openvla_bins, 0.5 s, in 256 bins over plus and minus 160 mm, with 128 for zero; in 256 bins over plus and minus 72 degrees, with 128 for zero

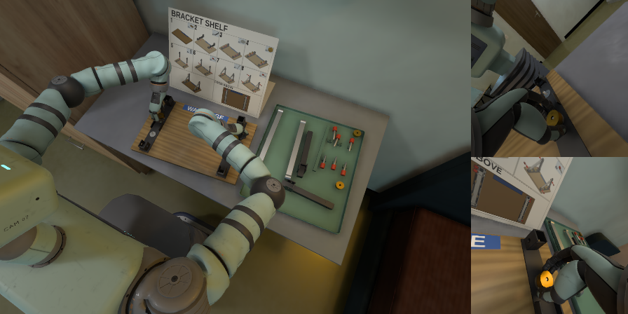R 0 -71 891, 5 38 92, 96 -28 6, 27, tips 7 18 104, 20 56 104, 6 60 105. L -295 -165 946, 6 38 92, 27 -90 35, 24, tips 18 -21 104, 21 -60 106, 3 -53 105. Base. Camera 833, -5 -38 -92

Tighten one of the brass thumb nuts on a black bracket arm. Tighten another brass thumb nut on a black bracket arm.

128 128 128 128 128 128 103 131 127 128 128 130 128 127 128 128 128 128 128 128 128 128 111 125 129 128 127 128 128 130 122 128 128 128 128
